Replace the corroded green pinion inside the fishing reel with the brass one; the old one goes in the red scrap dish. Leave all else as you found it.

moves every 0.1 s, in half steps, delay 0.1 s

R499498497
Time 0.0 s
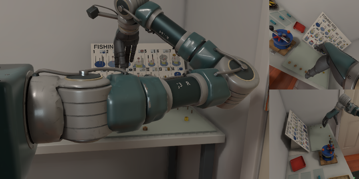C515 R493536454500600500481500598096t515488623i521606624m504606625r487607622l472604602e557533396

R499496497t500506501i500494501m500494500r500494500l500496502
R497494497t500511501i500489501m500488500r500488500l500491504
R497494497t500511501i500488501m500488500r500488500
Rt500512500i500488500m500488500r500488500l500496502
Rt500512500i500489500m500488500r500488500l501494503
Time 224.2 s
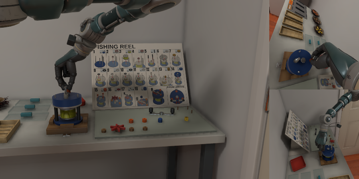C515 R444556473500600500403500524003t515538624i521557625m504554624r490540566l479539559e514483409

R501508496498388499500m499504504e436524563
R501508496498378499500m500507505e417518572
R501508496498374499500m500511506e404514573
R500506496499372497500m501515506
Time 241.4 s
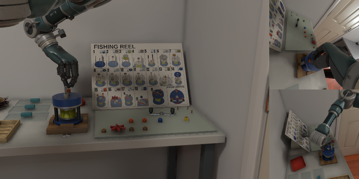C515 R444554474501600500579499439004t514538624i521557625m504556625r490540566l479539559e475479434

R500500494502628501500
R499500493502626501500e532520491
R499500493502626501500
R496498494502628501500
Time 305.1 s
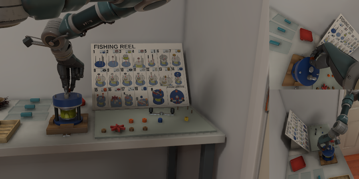C515 R445558473501600500504500600007t518536625i524559626m506557625r490541558l478541552e512480411

R496490499500448500500
R496490499502454501500e523512475
R497492497502470501500e516516483
Rt501506499i499496499m500499500
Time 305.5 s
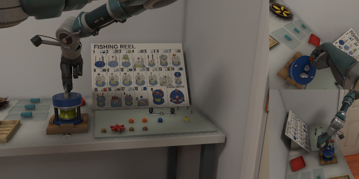C515 R444556473500600500465500593004t514538623i524557625m507557625r490542557l478541552e517480405

Rt502504500m500498499
hold
hold
hold
hold
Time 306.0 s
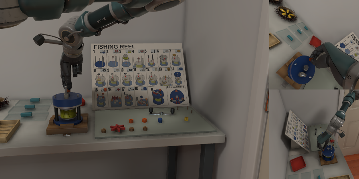C515 R444556473500600501462499593000t514542623i524555625m507557625r490542557l478541552e517480405

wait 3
R497504497
hold
hold
Rt501500500r500500501l500500501
R498504495498500499500t501496500i500502500m500501500r500500503l501498502
Rt501492501i500505500m500504500r500499503l500499503
Rt501490502i500506501m500505501r500498507l501499505
Rt501489502i500505501
Rt500491502r500499505l501499504
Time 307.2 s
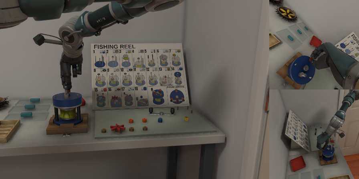C515 R444556473500600500462500592010t515535624i524560625m507561625r490540563l479540557e517480405

Rt500498500r500500502l500500502
Rt500501500l500500501
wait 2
R498498499
R494494498
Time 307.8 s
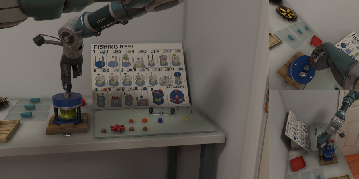C515 R444556473500600500462500593015t515532625i524562625m507562626r490540566l479539559e517480405

R494490500
R494486498
R496488499
hold
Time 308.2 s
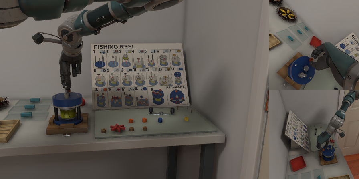C515 R444554473500600500462500593015t515532625i524562625m507562626r490540566l479539559e517480405

R499498497
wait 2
R497498497500540500500t500506500i500495500m500494500
R498498499500578500500
R496498500503604499500t500503500i500497500m500498500
